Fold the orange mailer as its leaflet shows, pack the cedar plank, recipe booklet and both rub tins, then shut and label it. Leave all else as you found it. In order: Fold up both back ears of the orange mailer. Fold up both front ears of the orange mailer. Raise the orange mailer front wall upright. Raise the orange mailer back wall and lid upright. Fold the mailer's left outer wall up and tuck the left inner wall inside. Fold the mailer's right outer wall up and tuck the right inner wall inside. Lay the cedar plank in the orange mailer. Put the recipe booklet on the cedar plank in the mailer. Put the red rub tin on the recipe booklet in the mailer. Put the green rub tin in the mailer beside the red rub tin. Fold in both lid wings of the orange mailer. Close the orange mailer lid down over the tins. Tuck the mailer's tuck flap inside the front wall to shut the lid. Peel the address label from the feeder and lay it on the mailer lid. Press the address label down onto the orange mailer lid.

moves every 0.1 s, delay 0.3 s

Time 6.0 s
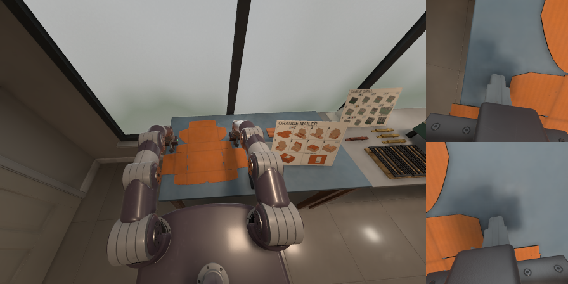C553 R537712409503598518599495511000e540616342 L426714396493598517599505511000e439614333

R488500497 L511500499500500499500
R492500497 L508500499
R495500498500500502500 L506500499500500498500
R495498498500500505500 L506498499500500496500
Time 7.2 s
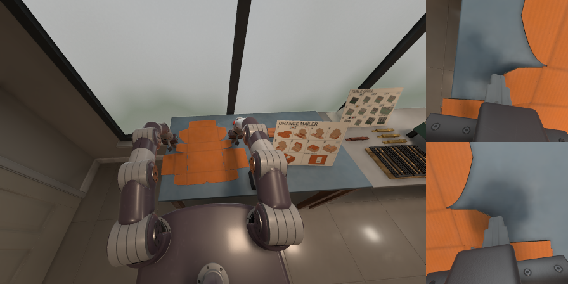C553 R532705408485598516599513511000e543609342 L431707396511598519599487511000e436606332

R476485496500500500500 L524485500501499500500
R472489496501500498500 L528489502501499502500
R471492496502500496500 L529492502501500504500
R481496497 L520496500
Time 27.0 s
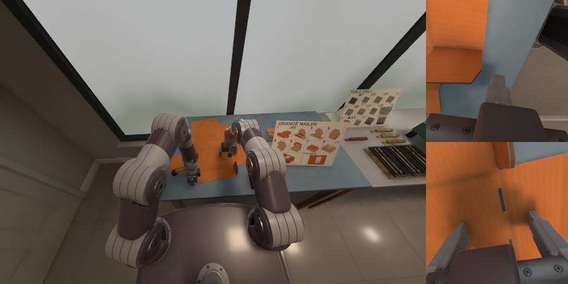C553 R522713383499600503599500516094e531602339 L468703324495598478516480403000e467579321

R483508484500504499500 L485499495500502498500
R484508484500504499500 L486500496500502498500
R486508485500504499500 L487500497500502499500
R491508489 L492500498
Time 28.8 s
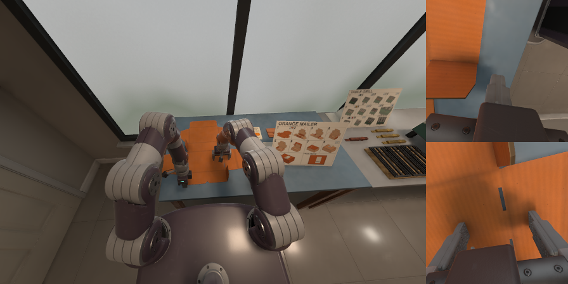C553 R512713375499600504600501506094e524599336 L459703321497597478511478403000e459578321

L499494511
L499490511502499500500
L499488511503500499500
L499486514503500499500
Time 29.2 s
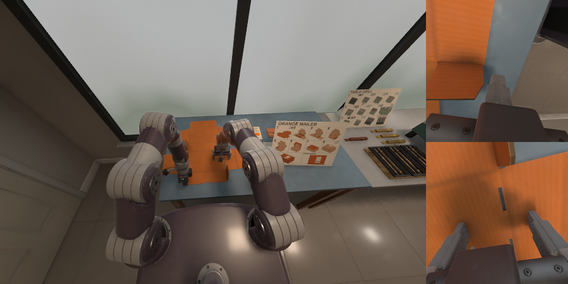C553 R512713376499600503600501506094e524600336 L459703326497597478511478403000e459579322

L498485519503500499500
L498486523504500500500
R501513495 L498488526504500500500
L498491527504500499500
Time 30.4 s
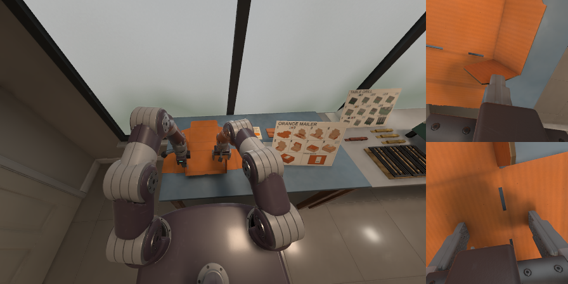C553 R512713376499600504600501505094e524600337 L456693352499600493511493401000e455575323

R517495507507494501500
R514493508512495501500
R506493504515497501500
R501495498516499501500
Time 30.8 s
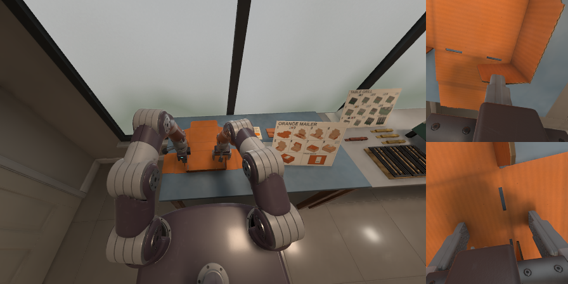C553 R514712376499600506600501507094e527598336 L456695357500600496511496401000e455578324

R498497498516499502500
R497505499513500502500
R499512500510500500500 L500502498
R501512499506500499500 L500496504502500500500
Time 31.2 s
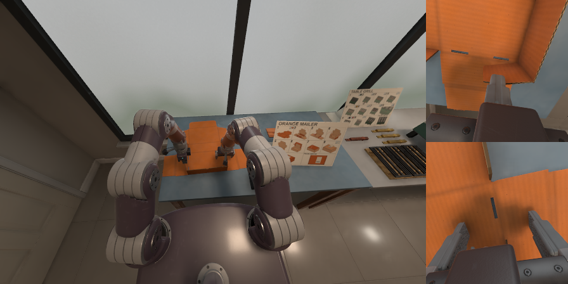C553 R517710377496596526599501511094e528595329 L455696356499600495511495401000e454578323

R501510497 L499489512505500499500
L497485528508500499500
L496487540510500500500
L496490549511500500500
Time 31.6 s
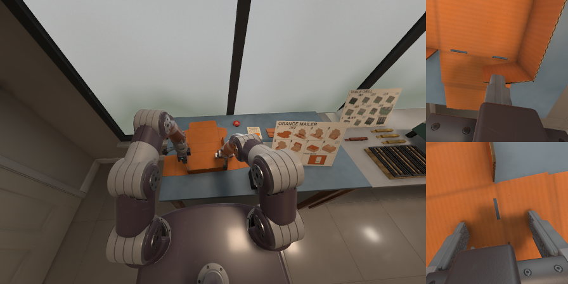C553 R516712379495592538599500511093e529602320 L455695358500600497511498401000e454577324

L495494553511500500500
L495497555512500500500
L495499554512500500500
L495500555513500500500
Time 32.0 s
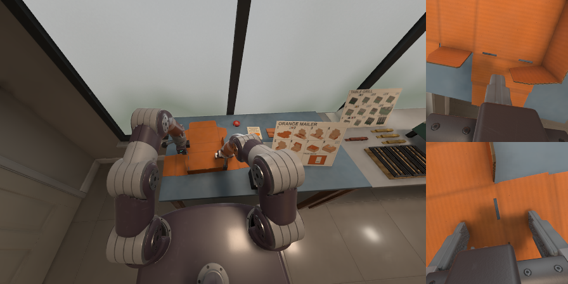C553 R516712379495592538599500511093e529601320 L453690375500599511511511401000e453579326

L495502554513500500500
L496514546510500500500
L497527537507500500500
L498532523505500500500
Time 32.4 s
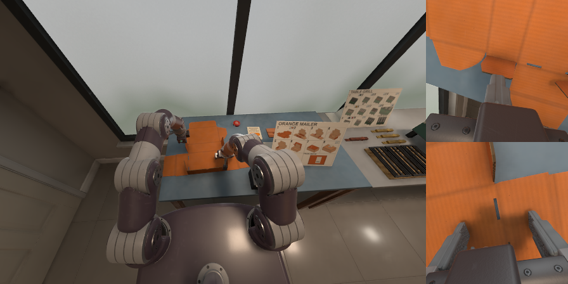C553 R516712379495592538599501511093e530601320 L451690398500596527511527404000e451590330

L499527510
L500516502
hold
hold
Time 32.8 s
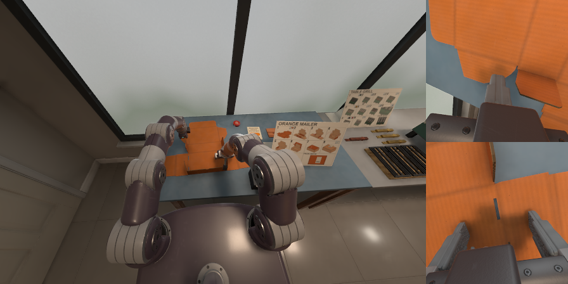C553 R516712378495592538599501511093e530601319 L450700410500594535511535407000e451606334

hold
R502512498 L500502493500499500500
R502514498 L500503487500498499500
L501499487
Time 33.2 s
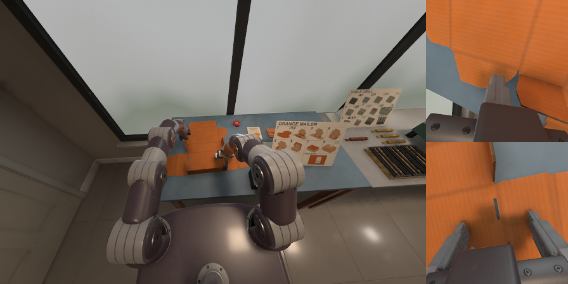C553 R516712379495592538599501511093e530601320 L449702411500593536511536407000e451608334

L501494490
L501491492499500500500
L501489491498500500500
L502486486498500500500
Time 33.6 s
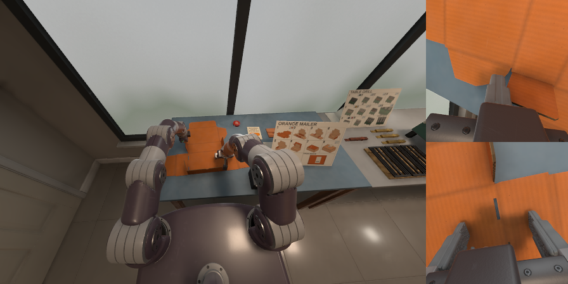C553 R516712379495592538599501511093e529602321 L450702407500593536513536407000e451602334

L503485481497500500500
L503486478
L503489477497500500500
L503492475497500500500
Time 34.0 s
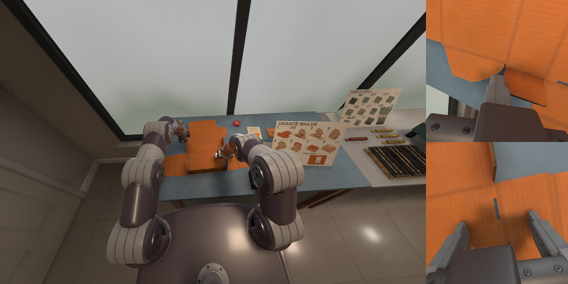C553 R516712379495592538599501512093e529601321 L450697402500594535513534407000e451594331

L503495474497500500500
L504499473496500500500
L504503473
L504507472496500500500
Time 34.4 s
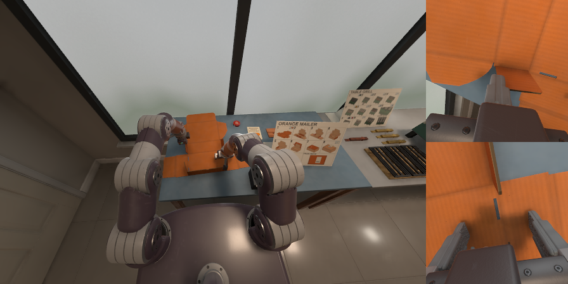C553 R516712379494592538599501514093e530601321 L451692393500595533513532406000e452585328

L503511474496500500500
L502513478496500500500
L502514484
L501512492
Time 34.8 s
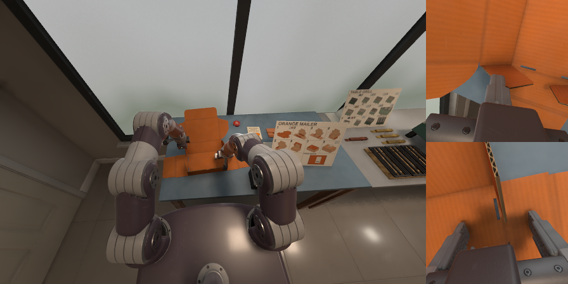C553 R515712379494592538599501514093e529601321 L453692383500595530513530405000e453580325

hold
hold
hold
R504515499 L501510494499498499500
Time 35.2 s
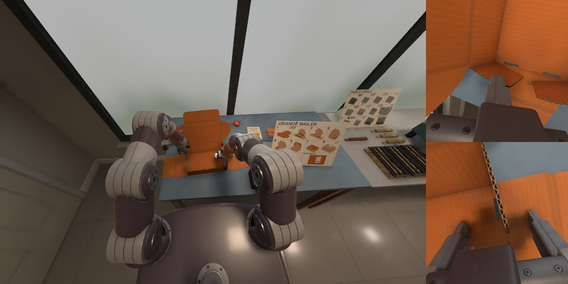C553 R515712379495592538599501513093e529602322 L454694377500596528512528405000e453579325

R504516499 L502513487498497499500
L502514487
L501511493
L501509497
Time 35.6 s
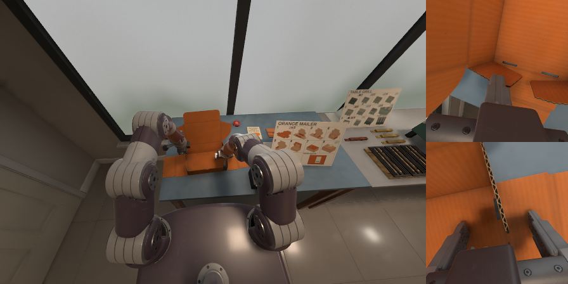C553 R515712379495592538599501513094e529602322 L454695375501596527514527405000e453580325

hold
hold
L500504503
R504515499
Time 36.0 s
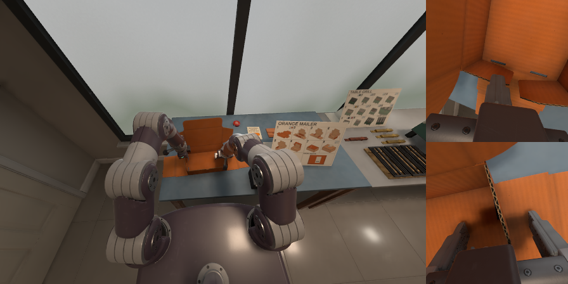C553 R515712379495592538599501512094e529602322 L455697371501596526515526405000e454580325

R506510498500499499500 L500501506
R507505496500497499460 L500499508
R507504496500497500460
R505504498501499500460
R502504498501500499460
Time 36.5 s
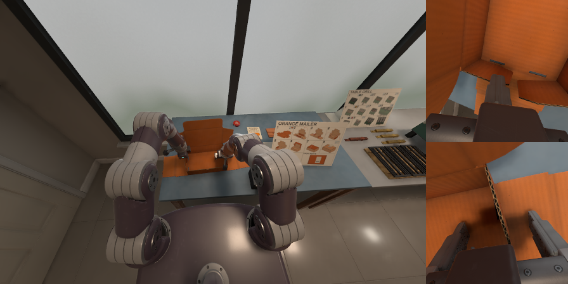C553 R516711379495592538599500513094e530600321 L455697372501597526515526405000e454580324

R501504498500500499460
R501504499500500500477
hold
hold
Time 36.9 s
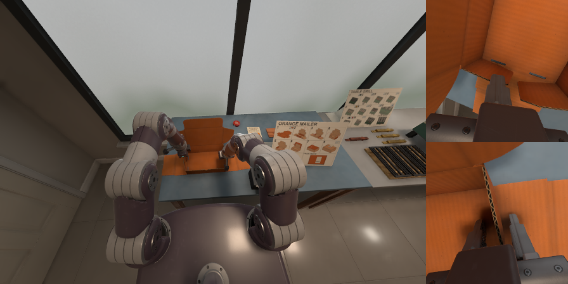C553 R517711377494592538599500515013e530600320 L454697372501597526515526405000e453580323

hold
hold
R500510498 L497490493499495499500
R501515497499499501500 L494482487497488497500
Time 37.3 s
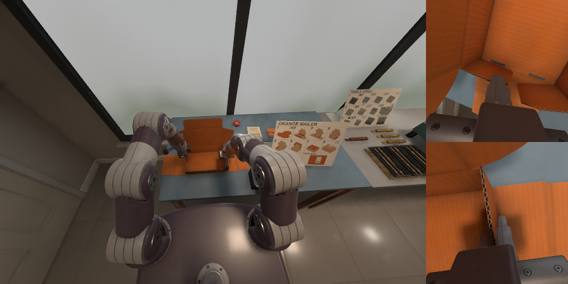C553 R517711378494592538599500515006e530601319 L454697372501597526515526405000e453580323

R502516496499499502500 L484485487496479496500
L475496491496472495500
R502516495499499501500 L469503493495468495500
L468504494495467495500
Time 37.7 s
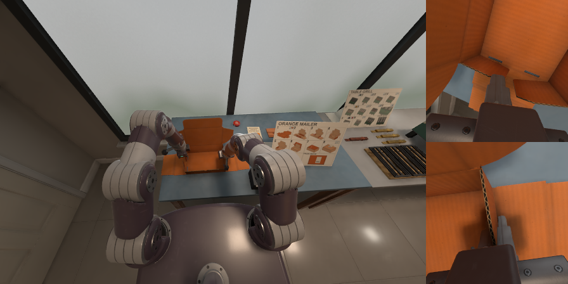C553 R517712379493592538599501515006e531600323 L453692369500597524526523406000e452575322

L469503494495466495500
L470504493495467496500
L469507493495467497500
L467511494495467497500
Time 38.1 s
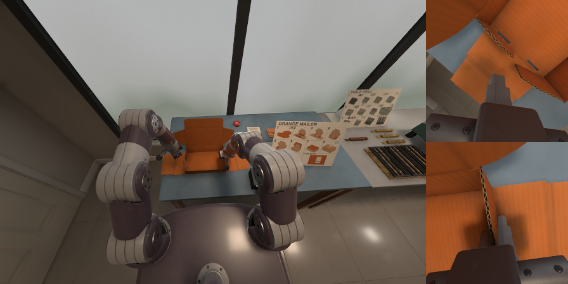C553 R517712379492592538599503515006e531600323 L440693365499598517567514427000e444575322

L466517494495468497500
L465522495495469498500
L465527495495469499500
L467529496495471500500
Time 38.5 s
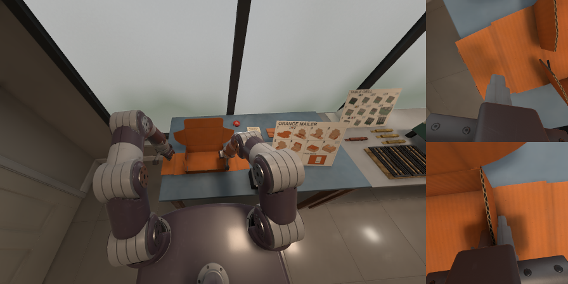C553 R517712379491592538599503516006e531600323 L427697362498600510594505466000e435580323

L476529497496479501500
R503516496499500500500 L486527498498487501500
R503516496499500499500 L495521500
L499515500500499501500
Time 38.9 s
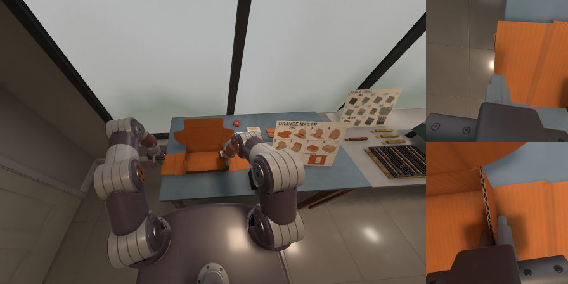C553 R517712379492592538599503516006e531600322 L413708359498600501600502507000e426592325

R503516496499501498500
L501502501500500501500
hold
L501500501
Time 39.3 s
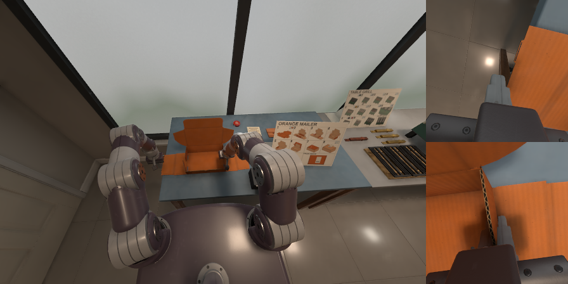C553 R517712379493592539599501516006e531601321 L411716359498600500599503515000e425599327

hold
hold
hold
hold
L501500502
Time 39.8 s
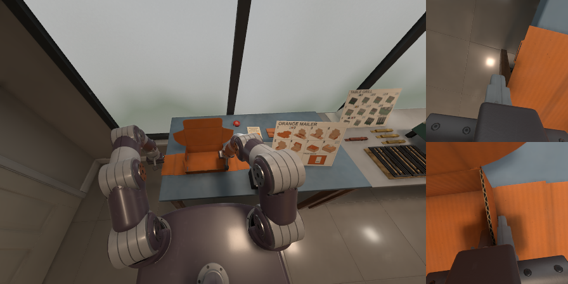C553 R517712379494592539599501515006e531601321 L410716359497600500599503515000e425599327

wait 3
L500489502
L499481504500502500500
L497489509500504500500
L495505512499504500500
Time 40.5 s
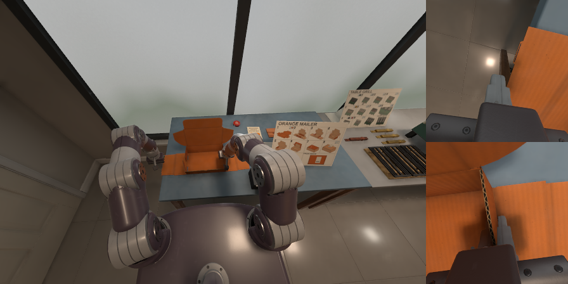C553 R517712379494592539599501515006e531601321 L411716359497600500599503515000e425598327

L496513509499503500500
L499512504
L501507500
hold
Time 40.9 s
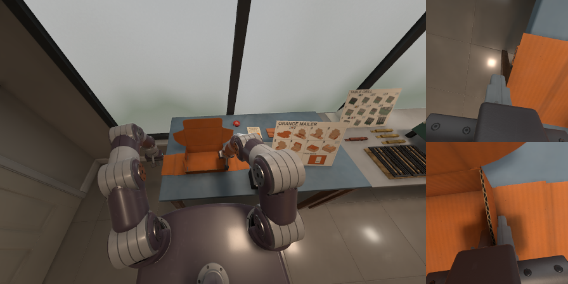C553 R517712379494592539599501515006e531601320 L409714363497600499599503510000e425599327

hold
hold
R503516496503500500500
R503516496506500500500 L501500501
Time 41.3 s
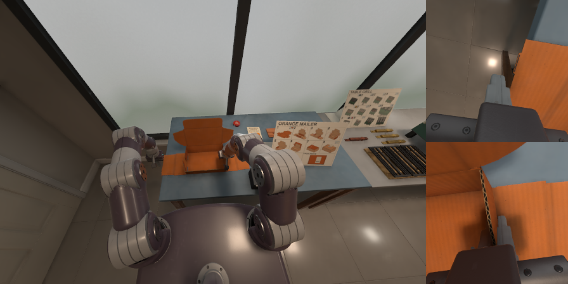C553 R517712379494592539599501515006e531601321 L409716363497600500600503510000e425601327

R503515496
hold
hold
hold
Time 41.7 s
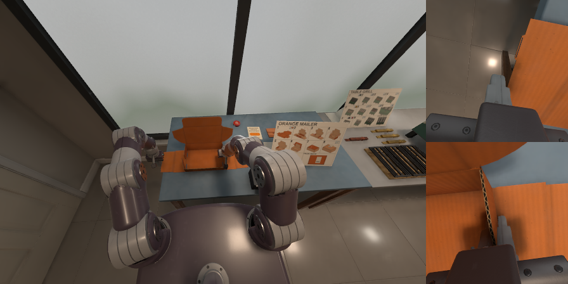C553 R515710382493589544599500516006e531604317 L409716363497600499599503510000e425601327

R508522482496500499500
R508521482493500499500
hold
R507517488498500499500
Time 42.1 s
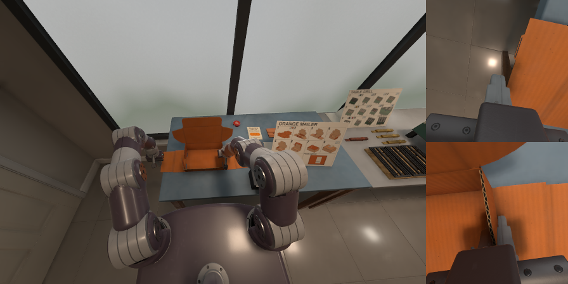C553 R516711381493590542599501515006e531603318 L409716363497600500599503510000e425601327

hold
R505516495
hold
hold
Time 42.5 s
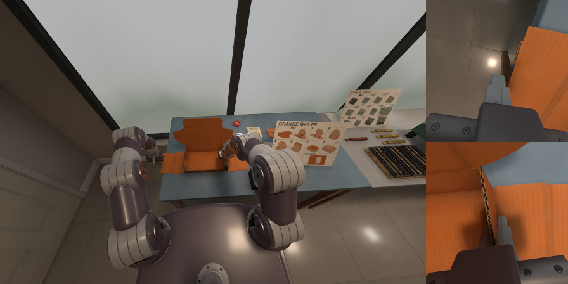C553 R517712379493592539599501515006e531601322 L409716363497600500599503510000e425601328

L501499505500501501500
L501499509500502501500
L502500511500503500500
L503499510
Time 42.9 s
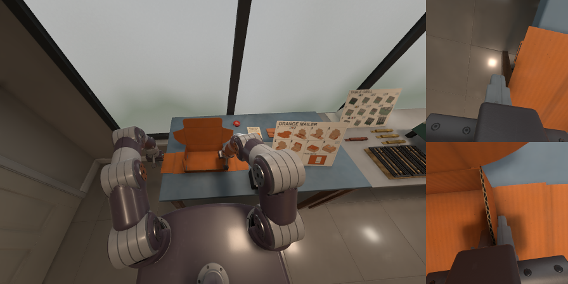C553 R517712379493592539599501515006e531601321 L409716364497600500600503509000e425601328

L507499507500501500500
L510499503
L509499501500500497500
L506499500500500494500
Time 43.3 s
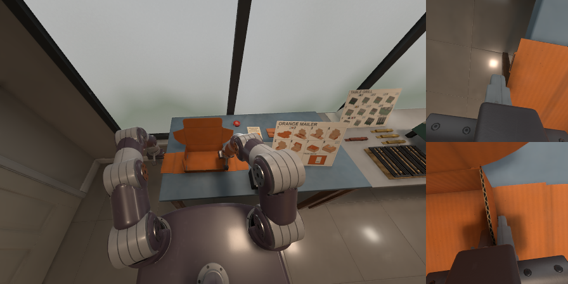C553 R517712379493592539599501515006e531601321 L410716367497600500600503506000e426603328

L505497500500500491500
L506494500501500488500
R503516496 L507488500501500485500
L508483500501500483500
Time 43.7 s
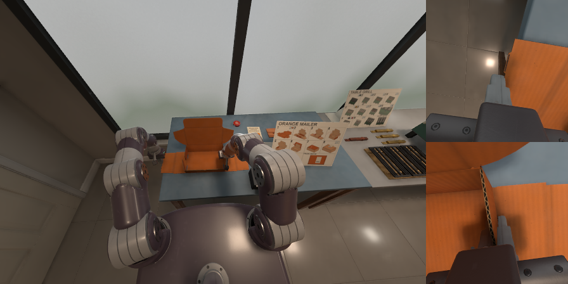C553 R517712379494592539599501515006e531601321 L411716368503600500600497506000e425603328

L512479501501500483500
L516478501500500485500
L522478502500500487500
L526481502500500490500
